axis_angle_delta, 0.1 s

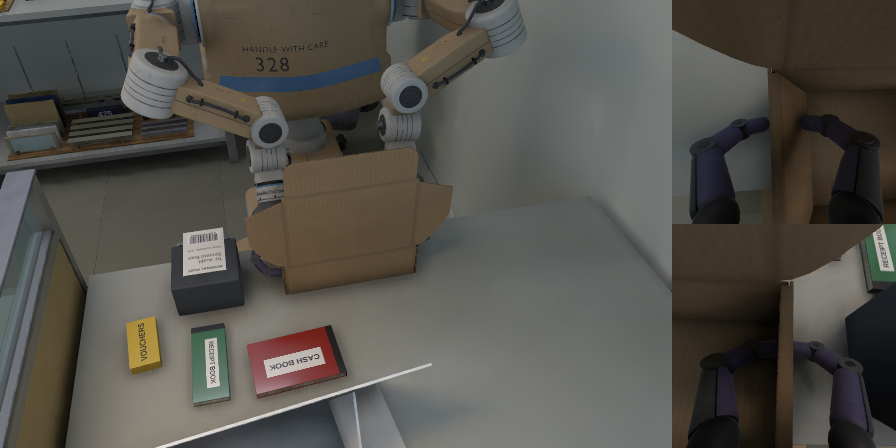R 493 -116 15, 66 -1 -76, -1 -100 0, 4, tips 0 -11 128, 0 10 129. L 486 120 36, 51 -7 -85, -2 -100 7, 32, tips 0 25 131, 0 -23 131. Base. Camera 1248 -166 832, -72 15 -67, 21 98 -2

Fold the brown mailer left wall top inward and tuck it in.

right position: -0.1 0.0 -0.9; rotation: -0.30 -0.95 -0.04 0.3; gripper: 0.0; thumb: 0.0 1.6 -1.1; index: 0.0 -2.7 -1.9
left position: 0.8 0.0 -0.9; rotation: 0.81 -0.59 0.08 5.2; gripper: 3.0; thumb: 0.0 -0.1 0.0; index: 0.0 0.0 0.0
base: 0.0 0.0 0.0
